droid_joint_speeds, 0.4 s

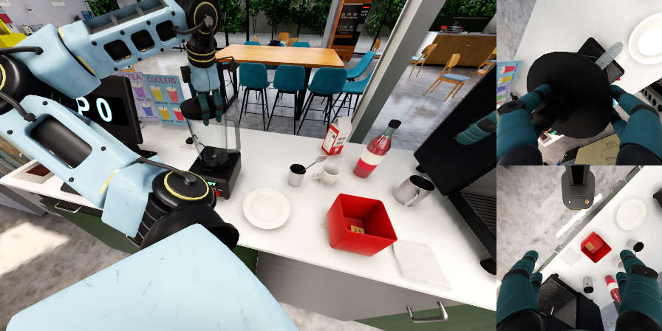R joints 148 0 -114 57 150 -106 -37, 412 14 464, 0 0 -100, 0 100 0, 112, tips 19 -66 131, 19 66 131, -19 66 131, -19 -66 131. L joints 56 134 -33 118 -73 102 -97, 232 537 350, 2 31 -95, -5 -95 -31, 79, tips 19 48 131, 19 -47 131, -19 -47 131, -19 48 132. Torso joints 844. Camera 95 75 568, 37 61 -70, 85 -52 0

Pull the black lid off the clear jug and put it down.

[0.02, 0.06, 0.00, 0.07, 0.00, 0.02, 0.00, 0.00, 0.000, 0.000, 0.000, 0.000, 0.000, 0.000, 0.000, 0.000, 0.000, 0.000, 0.000, 0.000, -0.03, -0.05, 0.06, -0.17, 0.17, 0.11, -0.04, 0.43, 0.000, 0.000, 0.000, 0.000, 0.000, 0.000, 0.000, 0.000, 0.000, 0.000, 0.000, 0.000, 0.000]
